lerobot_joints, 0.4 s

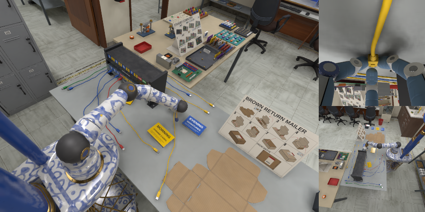R joints -20 86 -60 70 -61 -70 12, 733 10 18, 46 45 -77, -33 89 32, 13, tips 0 -14 146, 13 10 147, -11 6 147. Torso joints 585. Base. Camera 36 -385 944, 51 39 -77, 68 -73 8
{"j1.pos": -19.7, "j2.pos": 86.5, "j3.pos": -59.9, "j4.pos": 70.1, "j5.pos": -61.5, "j6.pos": -69.7, "j7.pos": 11.6, "grip.pos": 9, "thumb_x.pos": 0.0, "thumb_y.pos": -14.0, "thumb_z.pos": 145.7, "index_x.pos": 13.1, "index_y.pos": 10.0, "index_z.pos": 146.9, "middle_x.pos": -11.0, "middle_y.pos": 6.3, "middle_z.pos": 147.0, "t1.pos": 584.8, "forward.pos": 0.0, "left.pos": 0.0, "turn_left.pos": 0.0}

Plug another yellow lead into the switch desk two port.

{"j1.pos": -19.6, "j2.pos": 86.8, "j3.pos": -59.6, "j4.pos": 69.6, "j5.pos": -61.6, "j6.pos": -69.5, "j7.pos": 11.9, "grip.pos": 2, "thumb_x.pos": 0.0, "thumb_y.pos": -11.7, "thumb_z.pos": 144.2, "index_x.pos": 6.5, "index_y.pos": 3.8, "index_z.pos": 142.4, "middle_x.pos": -0.1, "middle_y.pos": 0.6, "middle_z.pos": 142.4, "t1.pos": 584.5, "forward.pos": 0.0, "left.pos": 0.1, "turn_left.pos": 0.0}
